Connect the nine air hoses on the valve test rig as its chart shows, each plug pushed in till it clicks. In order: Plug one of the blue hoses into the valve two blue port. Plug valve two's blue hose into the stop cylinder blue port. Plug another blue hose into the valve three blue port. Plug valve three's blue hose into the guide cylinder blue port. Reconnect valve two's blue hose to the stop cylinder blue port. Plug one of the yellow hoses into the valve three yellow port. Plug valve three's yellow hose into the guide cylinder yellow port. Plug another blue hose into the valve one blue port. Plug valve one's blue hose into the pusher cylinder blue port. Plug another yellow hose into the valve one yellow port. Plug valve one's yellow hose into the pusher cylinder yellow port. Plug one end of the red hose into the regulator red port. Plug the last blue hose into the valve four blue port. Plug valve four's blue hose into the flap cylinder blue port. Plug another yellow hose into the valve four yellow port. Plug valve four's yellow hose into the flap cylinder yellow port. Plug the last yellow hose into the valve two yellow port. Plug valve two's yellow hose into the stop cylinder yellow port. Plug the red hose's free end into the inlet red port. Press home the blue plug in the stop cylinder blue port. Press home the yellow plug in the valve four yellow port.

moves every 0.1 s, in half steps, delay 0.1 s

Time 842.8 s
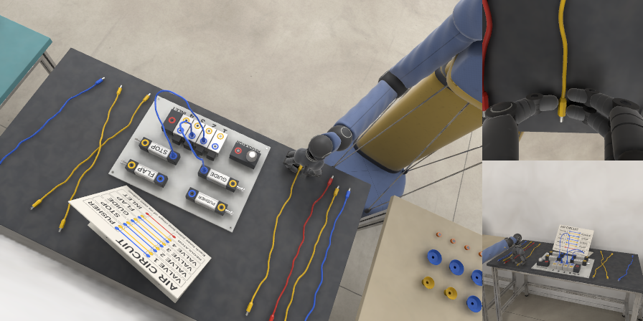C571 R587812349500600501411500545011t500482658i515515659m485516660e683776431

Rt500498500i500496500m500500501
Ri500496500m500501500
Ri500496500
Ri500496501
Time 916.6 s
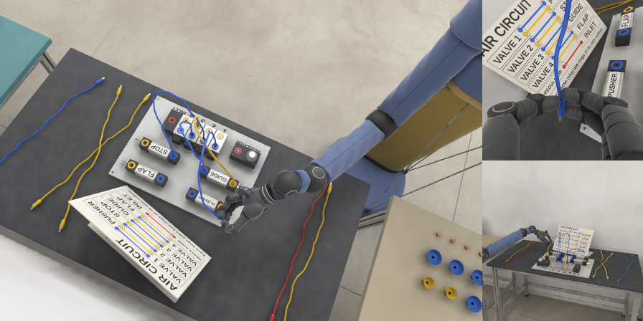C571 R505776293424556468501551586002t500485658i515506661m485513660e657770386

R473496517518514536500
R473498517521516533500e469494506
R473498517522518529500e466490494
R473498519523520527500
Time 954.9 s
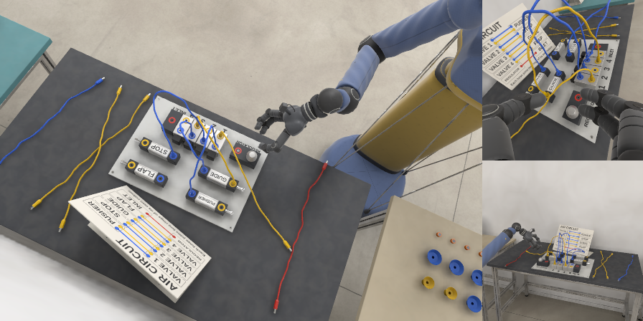C571 R539761355432571480507533594055t500460665i515538666m485538666e651764463

R518520395494514463500
R524522393494518463500
R523522395495520465500e444508381
R523524399494520467500
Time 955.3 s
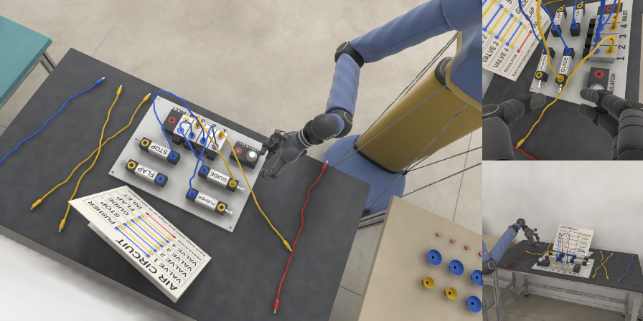C571 R543767334449585485527533590055t500460665i515538666m485538666e631762446

R523526403496522468500
R524526406496524468500
R525528411497526471500
R526530413499526471500
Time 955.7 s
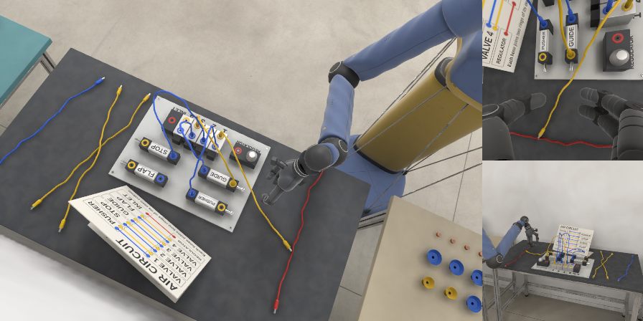C571 R547774314467594490549526583055t500460665i515538666m485538666e624762423

R528532414499528471500
R529534415501528472500
R531536416500528474500
R533540416502528475500
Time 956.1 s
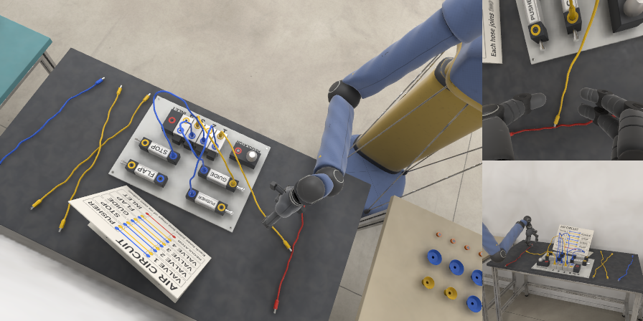C571 R553782296484599496569514571055t500460665i515538666m485538666e622761402

R539546419504528476500
R542552422503526477500
R544554432503520484500
R545554450500510494500
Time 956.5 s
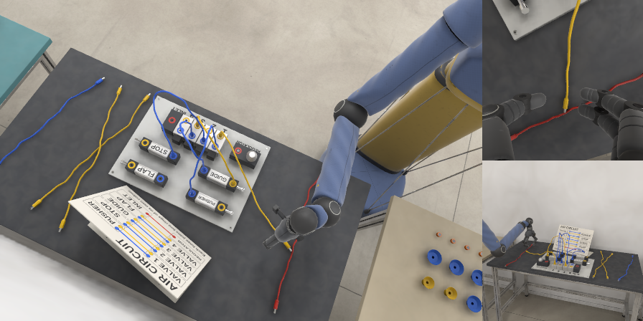C571 R561793280500600500582500557055t500460665i515538666m485538666e626759383

R539546469
R532538485
R519524495
R511510500
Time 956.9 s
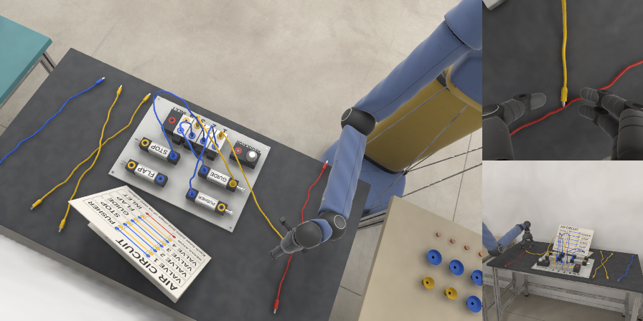C571 R568802275500600500583500556055t500460665i515538666m485538666e632761380

hold
hold
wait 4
R503496503
hold
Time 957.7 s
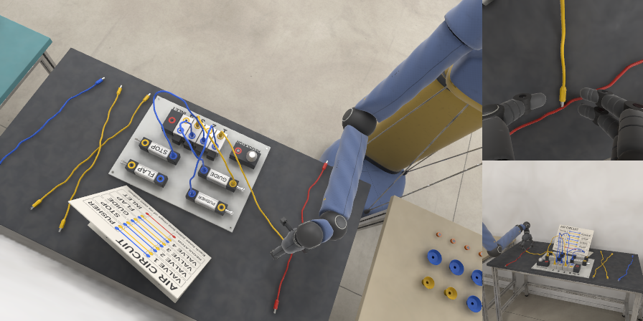C571 R568802275500600499583500556055t500460665i515538666m485538666e633761380

R502496501
hold
hold
R491502507
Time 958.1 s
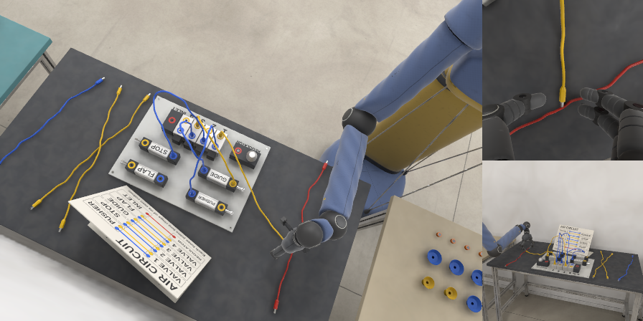C571 R568802275500600499583500556055t500460665i515538666m485538666e633761380

R479508515
R471512518
R473512517501500498500
R482514512
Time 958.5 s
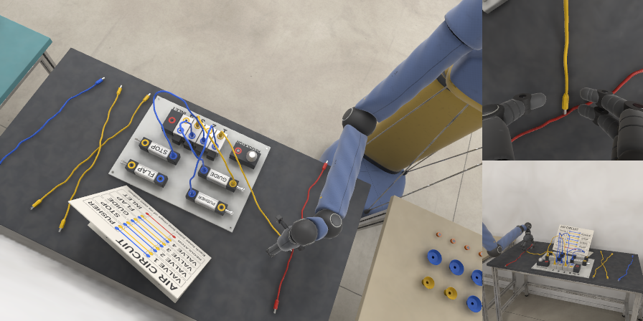C571 R563805278501600499583500556055t500460665i515538666m485538666e633761380

R496518505
R503518499499500502500
R504514500
R504508502
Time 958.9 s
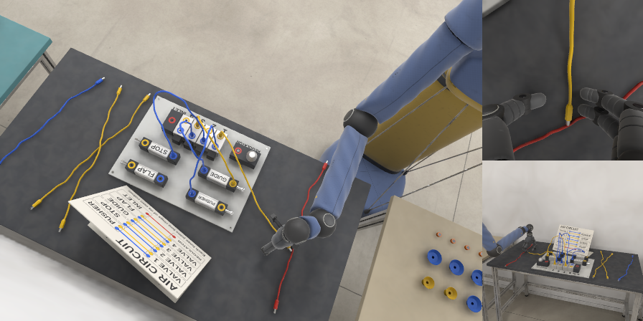C571 R561809279501600499583499556055t500460665i515538666m485538666e635762379

R502502501
R508498492
R517496485
R524496480t500499500
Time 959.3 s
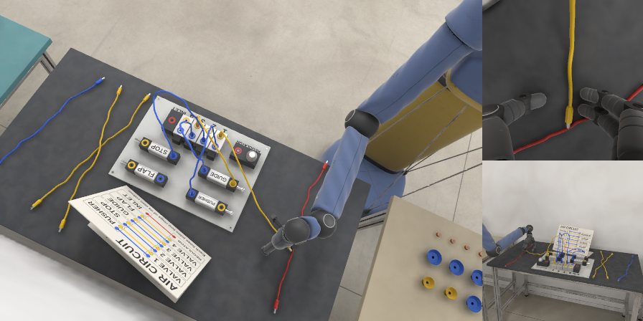C571 R562810278501600499583500556055t500461664i515538666m485538666e636762378

R524498480
R521498481e499494482
R521496481
R521496481
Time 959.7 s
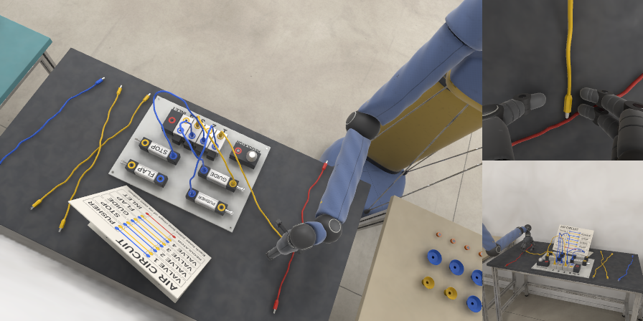C571 R566810274501600499583500556056t500460664i515538666m485538666e635761376

R521496481
R524496480
R523496481
R516496487
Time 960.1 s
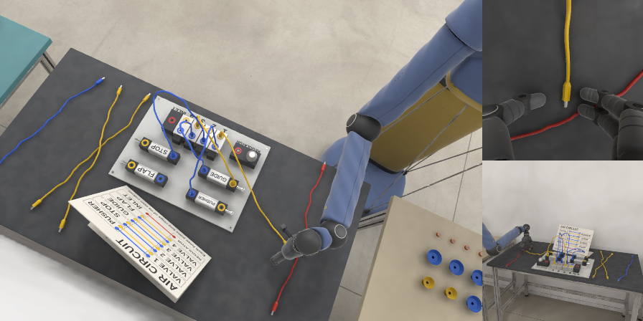C571 R571810270501600499583500556056t500460664i515538666m485538666e636761374

R506496496
R500486504
R496472509t500502498i500496495m500497495
R494470515t500505494i500495494m500495494
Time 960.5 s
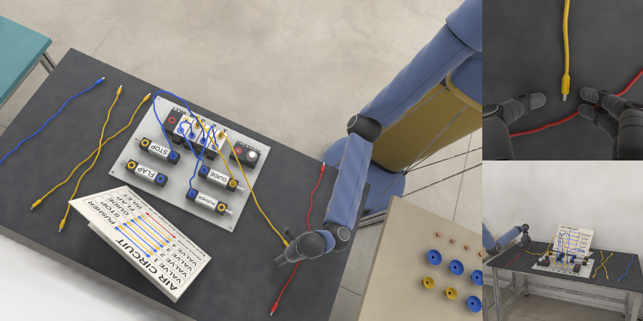C571 R571808269501600499583500556056t500460664i515538665m485538666e635760375

R491478520i500495495m500495495
R490484524i500496498m500496498
R491484522t500501499i500497500m500497500
R491484520t500501500
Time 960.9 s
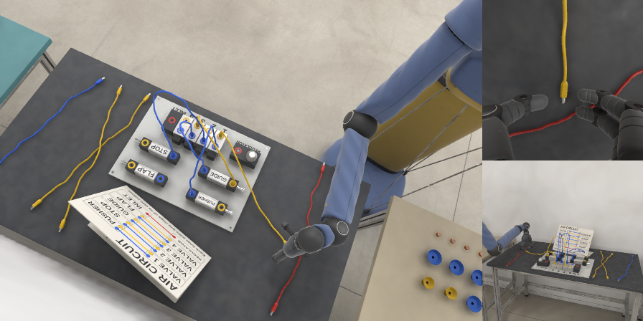C571 R569804273501600499583500556045t500465658i515532660m485532660e632761378

R491486520t500502500
R494492515t500499502m500499500
R500498506t500505499i500496499m500496499
Rt500502500i500499500m500500499
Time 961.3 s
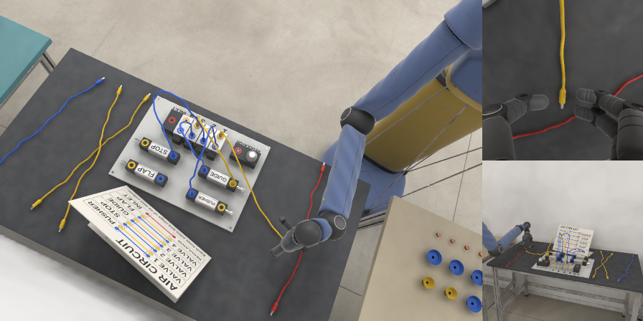C571 R567803277501600499583500556043t500465659i515530660m485530660e631761381

Ri500501500m500501500
hold
R502498501
hold
hold
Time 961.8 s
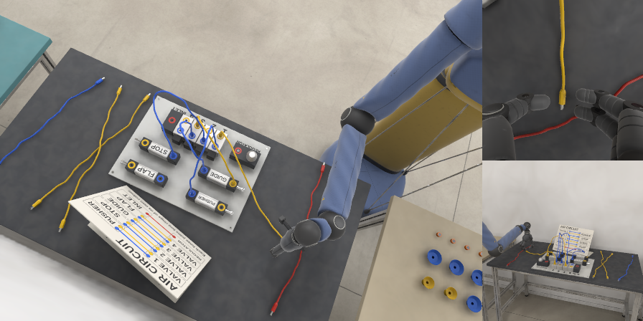C571 R567803276501600499583500556040t500468659i515531660m485530660e631761381

R502506501t500505500i500495500m500495500
R501518503
R501524503i500495500m500495500
R501522503t500503500i500495500m500495500
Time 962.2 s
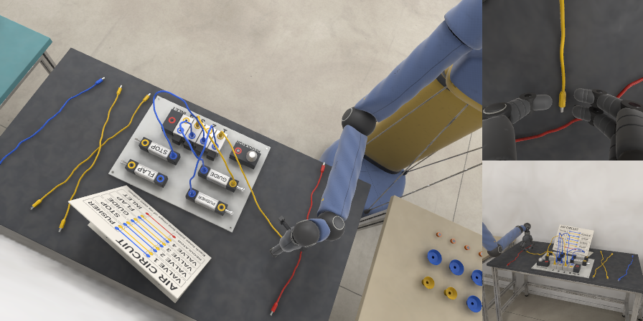C571 R567807277501600499583499556031t500472659i515526660m485526660e633761380

R503520503
R504518502t500503500
R502514501t500499500
R503508499t500502498i500497499m500497499
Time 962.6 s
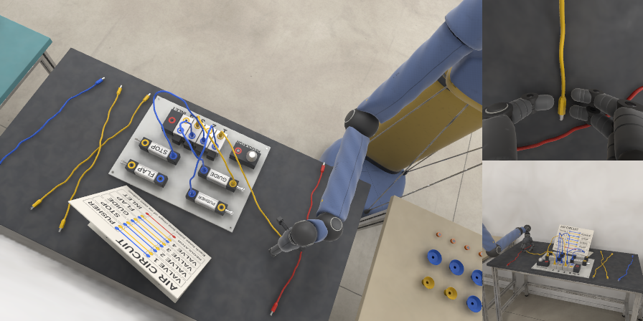C571 R567811277501600499583499556025t500475659i515523660m485523660e636762379

R502504501t500500499i500499500m500499500
R502502501t500503499i500497499m500497499
Rt500501501i500501501m500501501
Rt500503501i500497501m500497501
Rt500504501i500496501m500496501
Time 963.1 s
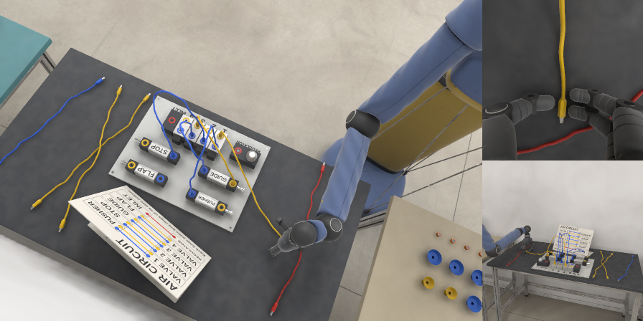C571 R567812277501600499583500556021t500477658i515521659m485521660e636762379

Rt500504501
Rt500504500i500495500m500495500
Rt500504500i500495500m500495500
Rm500495500
